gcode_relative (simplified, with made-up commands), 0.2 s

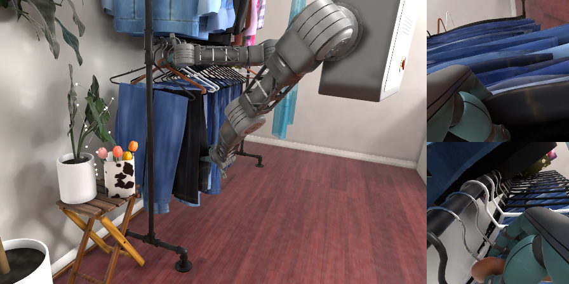R 792 8 950, 94 7 -33, 9 -99 5, 19, tips 15 28 125, 24 63 125, 5 61 125, -10 43 56. L 639 -72 527, 92 13 -38, -19 97 -13, 1, tips 15 -35 126, 22 -51 126, 5 -50 125, -12 -48 122. Base. Camera -208 933 1027, 58 -75 -30, -78 -62 5

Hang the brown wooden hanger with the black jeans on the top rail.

T1 G91 G1 X0.0 Y0.0 Z0.0 A0.0 B0.0 C0.0 S36.2
T1 M100 (thumb) 0.4 -3.5 0.0
T1 M100 (index) 0.0 5.1 0.0
T1 M100 (middle) 0.5 7.4 0.0
T1 M100 (ring) 0.0 -1.0 5.0
T2 G91 G1 X0.0 Y0.0 Z0.0 A0.0 B0.0 C0.0 S0.0
